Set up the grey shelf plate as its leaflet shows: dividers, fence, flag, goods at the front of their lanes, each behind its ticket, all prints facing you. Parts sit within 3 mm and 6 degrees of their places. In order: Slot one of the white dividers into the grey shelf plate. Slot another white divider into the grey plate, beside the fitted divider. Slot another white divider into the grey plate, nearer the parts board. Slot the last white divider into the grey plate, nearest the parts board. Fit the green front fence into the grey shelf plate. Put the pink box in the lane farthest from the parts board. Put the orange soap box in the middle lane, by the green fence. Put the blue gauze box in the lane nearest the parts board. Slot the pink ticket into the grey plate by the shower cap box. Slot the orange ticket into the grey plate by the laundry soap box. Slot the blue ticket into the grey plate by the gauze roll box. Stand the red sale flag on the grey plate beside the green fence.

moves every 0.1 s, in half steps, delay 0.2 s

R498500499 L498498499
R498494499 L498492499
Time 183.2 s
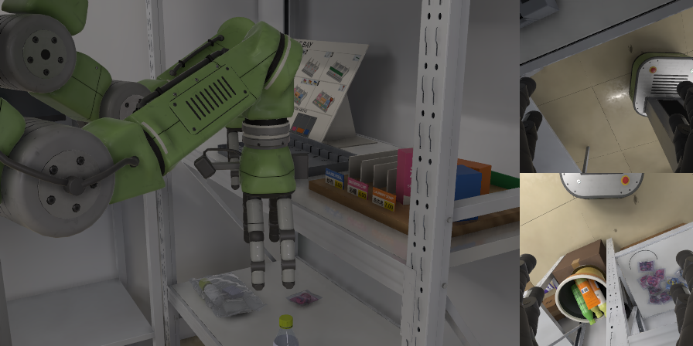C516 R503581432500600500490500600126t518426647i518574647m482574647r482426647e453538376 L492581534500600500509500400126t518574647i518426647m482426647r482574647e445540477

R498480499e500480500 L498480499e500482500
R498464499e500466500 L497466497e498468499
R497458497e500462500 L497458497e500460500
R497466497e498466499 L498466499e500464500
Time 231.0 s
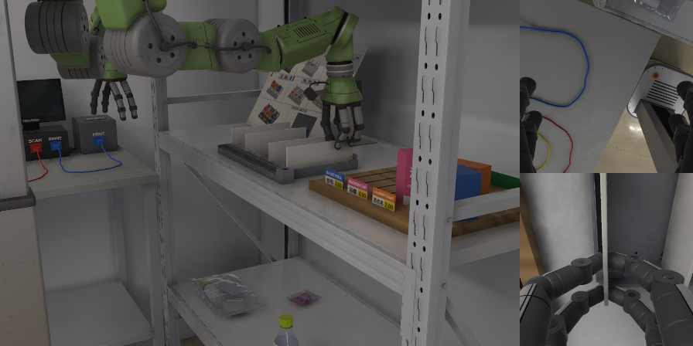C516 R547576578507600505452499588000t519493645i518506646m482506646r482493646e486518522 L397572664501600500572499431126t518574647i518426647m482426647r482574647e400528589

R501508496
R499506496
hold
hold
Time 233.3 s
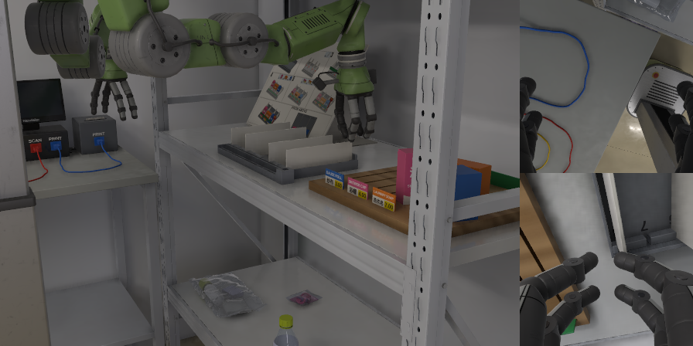C516 R555570575510599508475495597014t519485647i518515646m482516647r482485646e489516521 L397572664501600500572499431126t518574647i518426647m482426647r482574647e400528589

R539500483506534497500
R538500485508534497500
R540498485508536497500
R539500483508536497500
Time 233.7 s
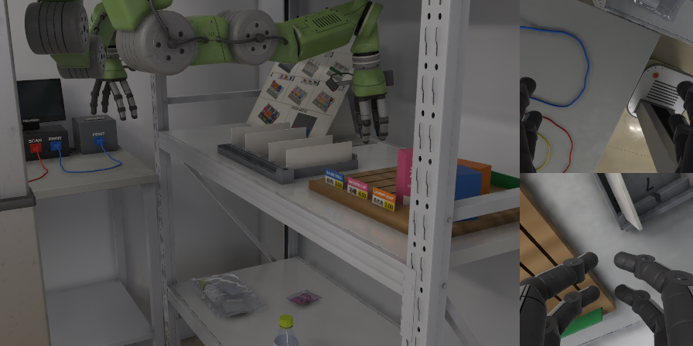C516 R564570572514599509501491600014t519485647i518515646m482516647r482485646e493515520 L397572663501600500572499431126t518574647i518426647m482426647r482574647e400528589

R539498483508534497500
R536500485510534497500
R538500485510534497500
R539500483508534497500
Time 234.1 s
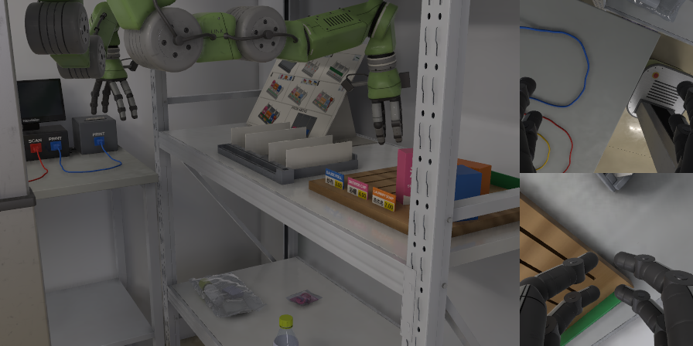C516 R573570570518598511527484595014t519485647i518515646m482516647r482485646e497513519 L397572663501600500572500431126t518574647i518426647m482426647r482574647e400528589

R538498485510534497500
R539498483510534497500
R539500483510534499500
R538500485512534500500
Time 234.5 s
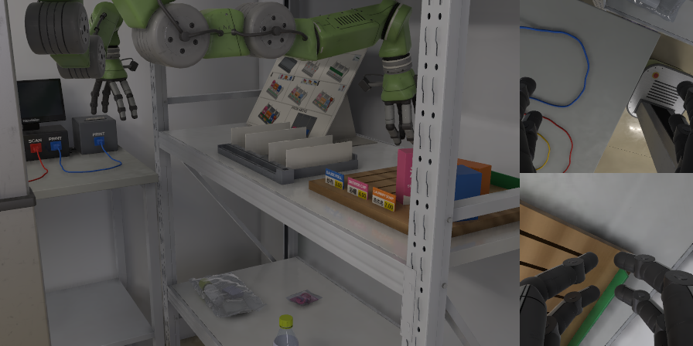C516 R582570567522597513551477583014t519485647i518515646m482516647r482485646e501512519 L397572663501600500572500431126t518574647i518426647m482426647r482574647e400528589

R538500485512534498500
R536500485512534498500
R536498485512532500500
R532498484510528499500
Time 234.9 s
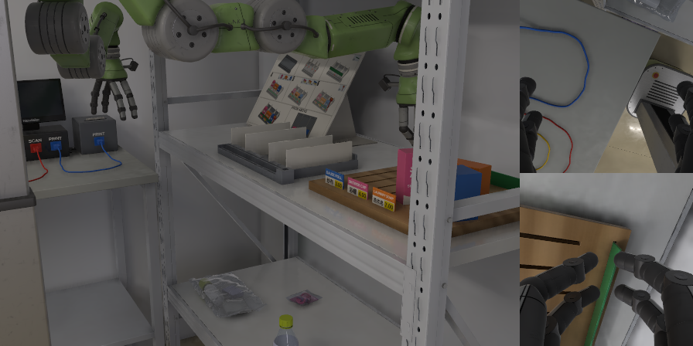C516 R590571564526595515570471565014t519485647i518515646m482516647r482485646e506509518 L397572663501600500572500431126t518574647i518426647m482426647r482574647e400528589

R528500488508524499500
R517508492506516499500
R509514495504510499500
R501512496
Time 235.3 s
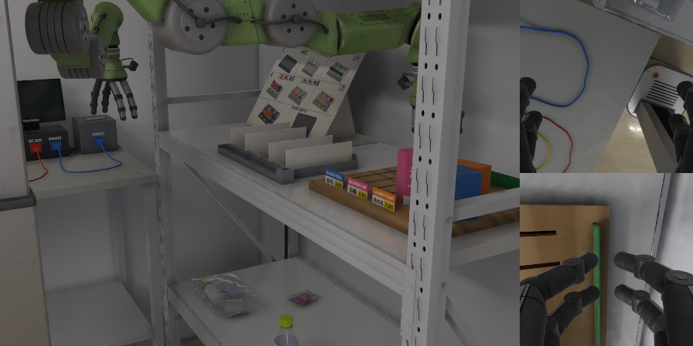C516 R598571562529594516582467547014t519485647i518515646m482516647r482485646e510507517 L397572663501600500572500431126t518574647i518426647m482426647r482574647e400528589

hold
hold
hold
R498498498
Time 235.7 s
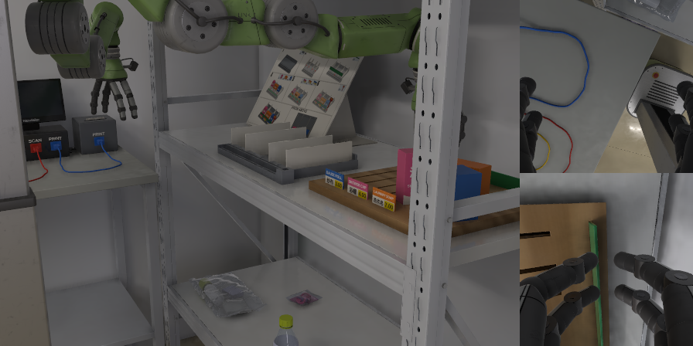C516 R598573561530594516583466545014t519485647i518515646m482516647r482485646e510508517 L397572663501600500572500431126t518574647i518426647m482426647r482574647e400528589

R498500498
R498514498
R498532498
R498538498
R498534498t500503499i500499500m500497499r500501500
R498520498t500506499i500496500m500494499r500504500
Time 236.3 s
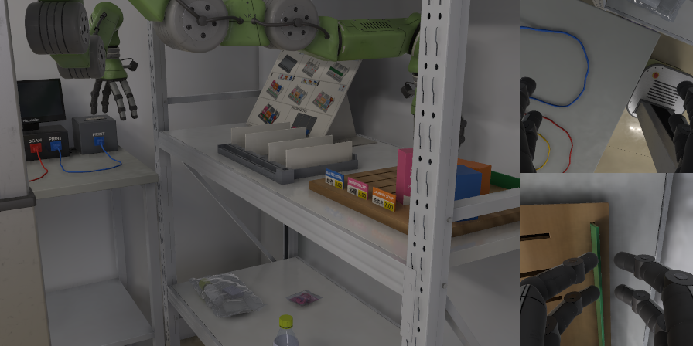C516 R598578561530594516583466545014t519485647i518515646m482516647r482485646e511509517 L397572663501600500572500431126t518574647i518426647m482426647r482574647e400528589

R496508497t500506500m500494500
Rt500504500i500496500r500504500
Rt500504500i500496500m500495500r500504500
Rt500505500i500496501m500494500r500504501
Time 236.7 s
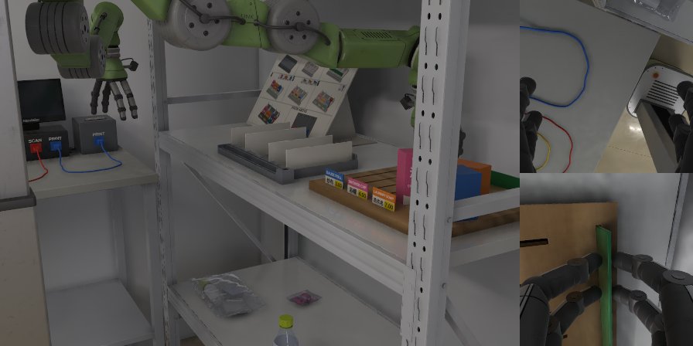C516 R599582561530594516583466545006t519490646i518513646m482511646r482488646e511510517 L397572663501600500572500431126t518574647i518426647m482426647r482574647e400528589

Rt500500499i500496500m500499499r500504500
Rt500499499i500501500r500505500
Rt500505498i500494498m500492497r500505498
Rt500509497i500489495m500487495r500510495
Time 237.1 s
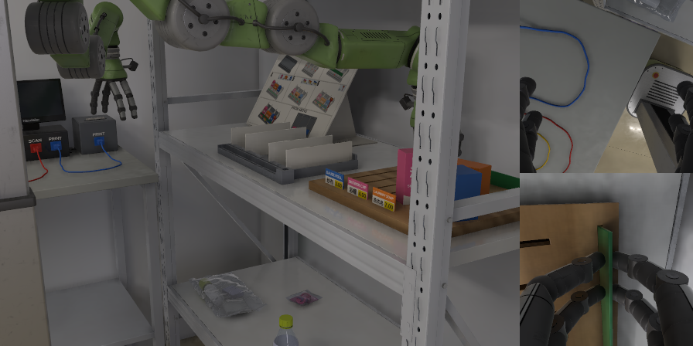C516 R598582561530594516583466545002t519491647i518510647m482509647r482492647e511510517 L397572663501600500572500431126t518574647i518426647m482426647r482574647e400528589

Rt500511496i500485493m500483493r500513493
R498496498i500487494
R498484498m500485493
R500470498
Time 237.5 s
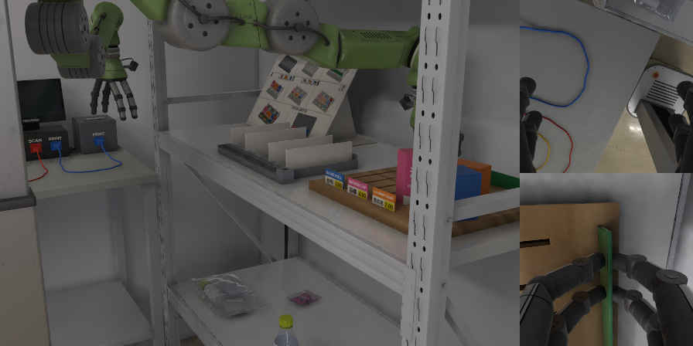C516 R598582561530594516583466545000t519493647i518508647m482508647r482493647e511510517 L397572663501600500572500431126t518574647i518426647m482426647r482574647e400528589

R500460498
R498456498
R496462497
R496468497
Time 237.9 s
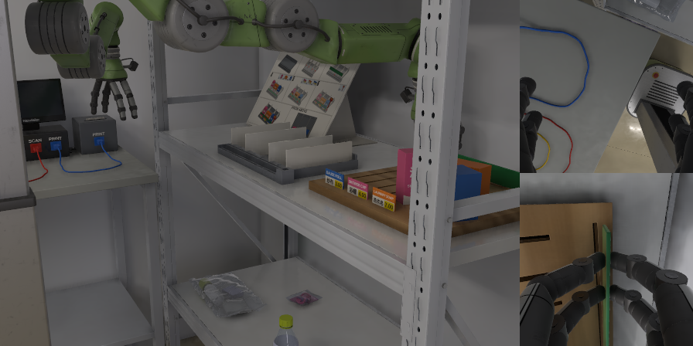C516 R599576561530594516583466545000t519494646i518508646m482507646r482492647e510508517 L397572663501600500572500431126t518574647i518426647m482426647r482574647e400528589

R498480498
hold
R498498498
hold
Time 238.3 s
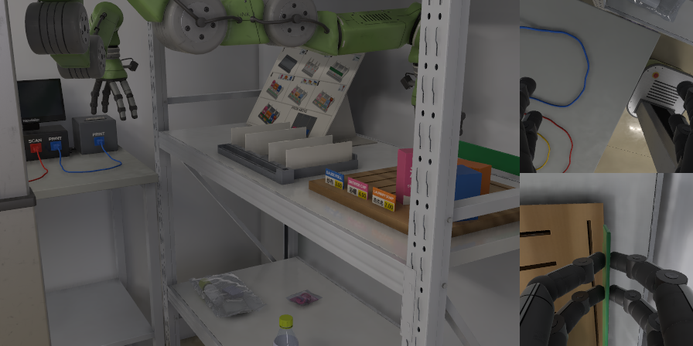C516 R598571561530594516583466545000t519494646i518508646m482507646r482492647e510507517 L397572663501600500572500431126t518574647i518426647m482426647r482574647e400528589

Rt500512494i500484492m500483492r500517491
R494486499t500522487i500471482m500470482r500530481
R487474504t500532478i500458468m500458467r500543466
R470478516498498502500t500532477i500457467m500457465r500544464
R450488527497498504500i500457466
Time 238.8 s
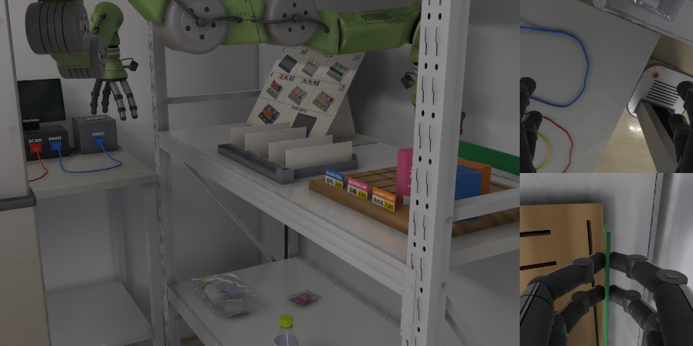C516 R598570562530594516583466545000t519494646i518508646m482506646r482493646e510506517 L397572663501600500572500431126t518574647i518426647m482426647r482574647e400528589

R430492541497500504500m500457465
R416492549495500503500
R410492552495500505500e455514522
R410492552497500506500
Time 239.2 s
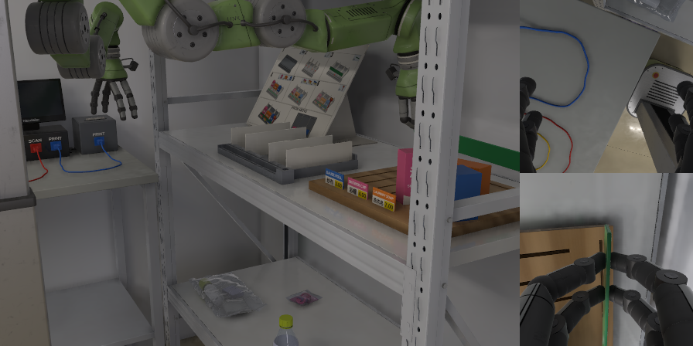C516 R586566569528595515583468546000t519495645i518508646m482506646r482493646e501508520 L397572663501600500572500431126t518574647i518426647m482426647r482574647e400528589

R412494552497500506500
R412492550495498505500
R412492550495498505500
R412492552495500505500
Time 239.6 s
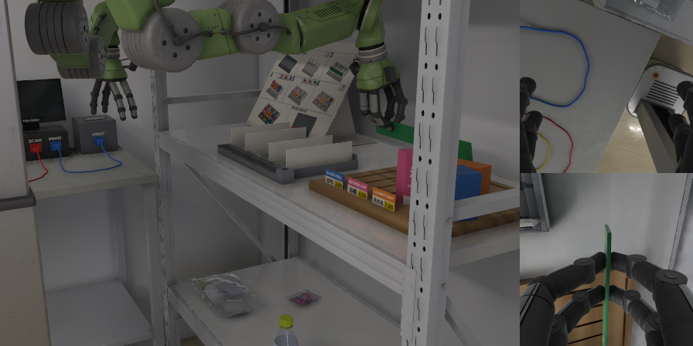C516 R569565580525596513584472547000t519495645i518508646m482506646r482493646e493510523 L397572664501600500572500431126t518574647i518426647m482426647r482574647e400528589

R410494550495500505500
R409494546497500506500
R406494537497500506500
R403496531495498507500
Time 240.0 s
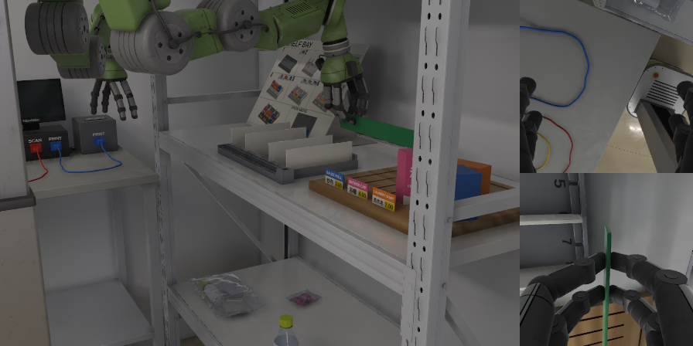C516 R547564592522597509584477548000t519495645i518508646m482506646r482493646e482509529 L397572664501600500572500431126t518574647i518426647m482426647r482574647e400528589

R403498527495498507500
R401498527497500506500
R401500527497500506500
R402500525495500505500
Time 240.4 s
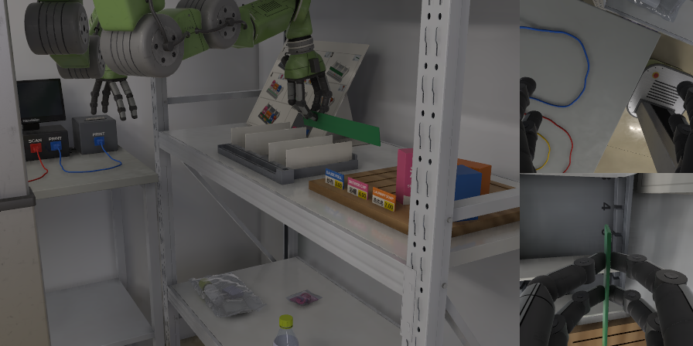C516 R529563599518598506585481549000t519495645i518508646m482506646r482493646e476508530 L397572664501600500572500431126t518574647i518426647m482426647r482574647e400528589

R402498525495498505500
R402498525495498505500
R402498525497500506500
R406498523497500506500
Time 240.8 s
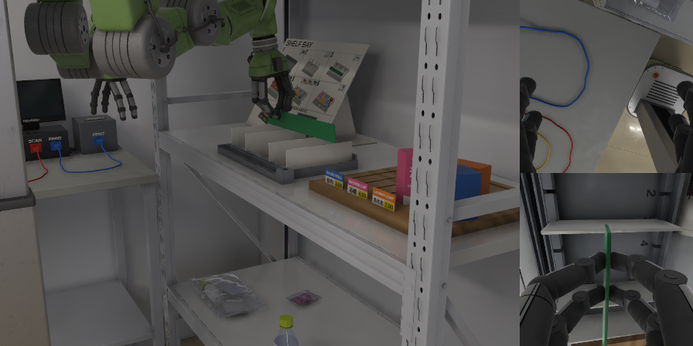C516 R504563606515599503585486550000t519495645i518508646m482506646r482493646e465506533 L397572664501600500572500431126t518574647i518426647m482426647r482574647e400528589

R421502519497500506500
R442512514497500504500
R467530507
R486548502
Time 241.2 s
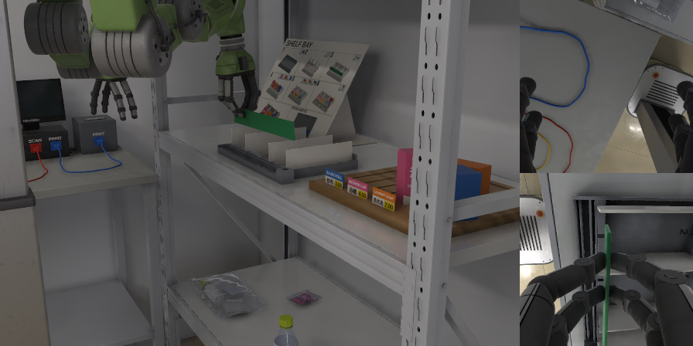C516 R487564611512599501586489550000t519495645i518508646m482506646r482493646e460505535 L397572664501600500572500431126t518574647i518426647m482426647r482574647e400528589

R496550497
R501542496
R501524496
Rt499532476i500458467r500543465
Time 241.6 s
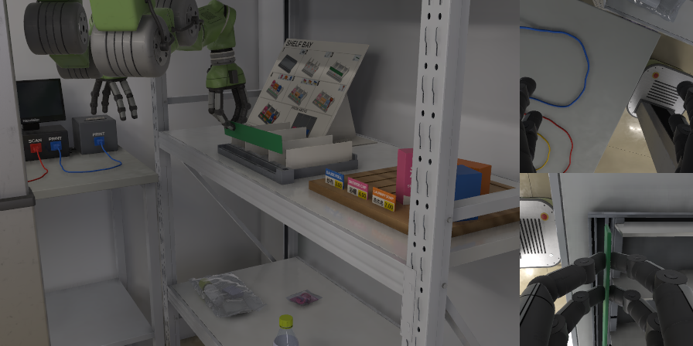C516 R483573612511599500586491551000t519495645i518508646m482506646r482493646e458508537 L397572664501600500572500431126t518574647i518426647m482426647r482574647e400528588

hold
hold
R500498498
R504500499498500502500
R508502501497498504500e508504513
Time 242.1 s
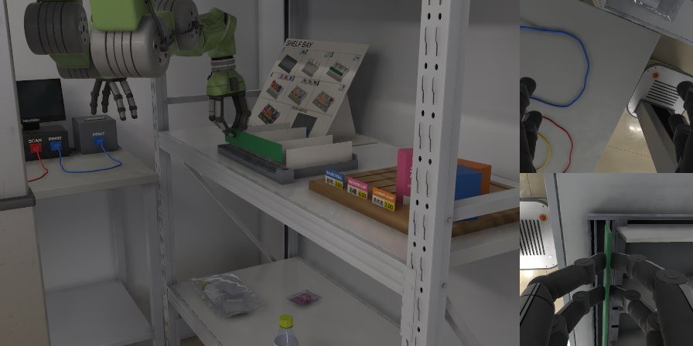C516 R483576612511599501586490551000t518496645i518508646m482506646r482493646e458510536 L397572664501600500572499431126t518574647i518426647m482426647r482574647e400528589

R508502501497498504500
R506502501497500504500
R502500500498500502500
R500502498
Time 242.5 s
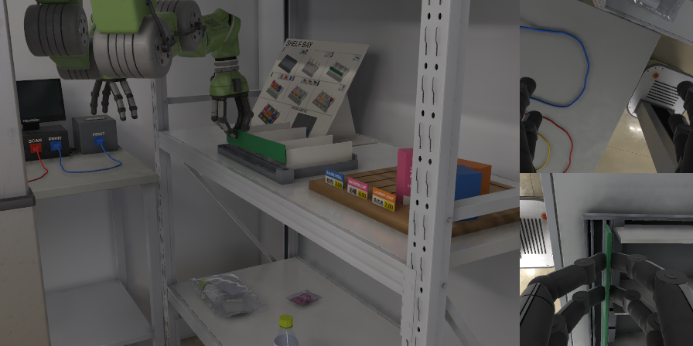C516 R484577613509600499585493552000t518496645i518508646m482506646r482493646e460510538 L397572664501600500572500431126t518574647i518426647m482426647r482574647e400528589

R500504498
R500506498
R498506498
R498506498
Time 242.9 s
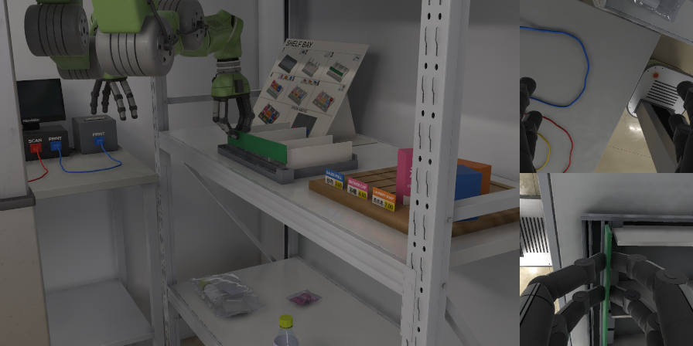C516 R485578613508600498585494552000t518496645i518508646m482506646r482493646e460510540 L397572664501600500572500431126t518574647i518426647m482426647r482574647e400528589

R498508500
R498506500
R498506498502500500500
R499508496504500503500
